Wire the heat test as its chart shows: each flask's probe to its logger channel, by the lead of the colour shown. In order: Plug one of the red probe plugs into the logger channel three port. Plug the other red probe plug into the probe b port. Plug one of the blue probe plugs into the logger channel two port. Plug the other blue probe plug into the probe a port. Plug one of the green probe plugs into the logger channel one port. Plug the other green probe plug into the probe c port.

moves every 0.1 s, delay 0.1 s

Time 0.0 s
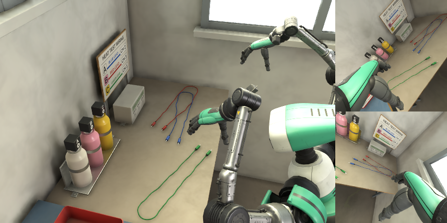C537 R597658542500600500418500558096t515488623i521606624m504606625r487607622l472604602e684661524 L534669439499600500582501443096t515512623i521394624m504394625r487393622l472396602e537679365

hold
Rm500498500
Ri498500500m500481499r500489501l500498501
Ri496500500m500456485r500458494l502476507
Ri495500500m502445462r502437467l506446496
Rm502459456r503450448l507439468
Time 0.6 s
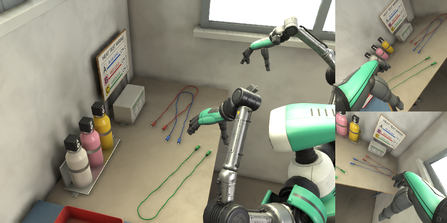C537 R597658542500600500418500558086t515488623i518605624m504572617r487577620l473589608e684661524 L534669439499600500582501443096t515512623i521394624m504394625r487393622l472396602e537679365

Ri498500500m502483469r502477457l505462455
Rl501489465
Rm500499494l500500486
Rm500500496r500500498l500502495
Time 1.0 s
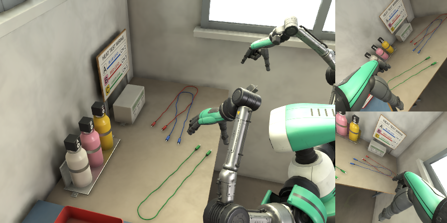C537 R597658542500600500418500558072t515488623i516605624m506544578r490539571l478538564e684661524 L534669439499600500582501443096t515512623i521394624m504394625r487393622l472396602e537679365

R501498499r500500498l500501497 L501498499
R502493499r500500498e502493498 L502493499e500495501
R503487498r500500498l501500499e505486496 L502487499e501490500
R503481498501500501500l501500499e507479495 L503482498501500501500e503484498
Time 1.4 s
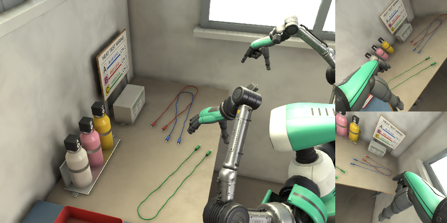C537 R597656542500600500418500558072t515488623i515605624m506544575r490539568l478539560e684660524 L534667439499600501582501443096t515512623i521394624m504394625r487393622l472396602e537679366

R503479498e507475495 L503479498e503481498
R502476499r500501499e506471494 L501476499e503478500
R501473499e504469493 L500473499e504476502
R500474500r500501499e504470493 L500474499e504477501
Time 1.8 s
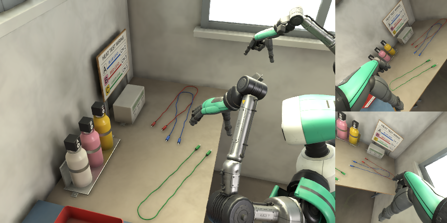C537 R598646542499600501418499558072t515488623i515605624m506544575r490540567l479539560e687649521 L535657439499600501582502443096t515512623i521394624m504394625r487393622l472396602e539670366

R500476500500500501500e504472494 L501476500e504478500
R500480500e505474496 L500480500e503481500
R500481500e505474496 L500481500e503482500
R500480500e504473496 L500479500e504480500
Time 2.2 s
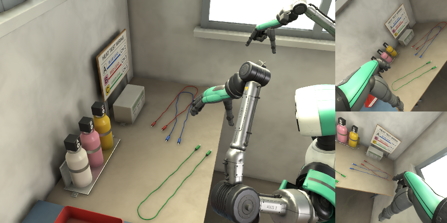C537 R598636541498600501418498558072t515488623i515605624m506544575r490540566l479539560e688637518 L535647438499600501582502443096t515512623i521394624m504394625r487393622l472396602e541660366

R500480499e504474496 L500480500e504480499
R500479500e503474496 L500479500e504480499
R500480500e503474496 L500480500e504480498
R500480500e503474496 L500479500e505479498
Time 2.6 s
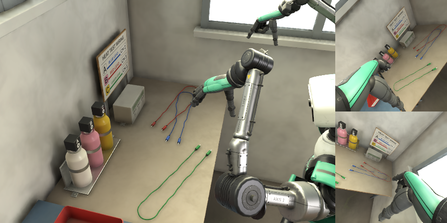C537 R598627541499600501418498558072t515488623i515606624m506544575r490540566l479539560e690625516 L535638438499600501582502443096t515512623i521394624m504394625r487393622l472396602e542652366

R500481500e503475496 L500481501e504480498
R500480501500500500500e502475496 L500480501e504481500
R500480501e502475496 L499481500e504481499
R499480500e501475496 L499480500e504481499
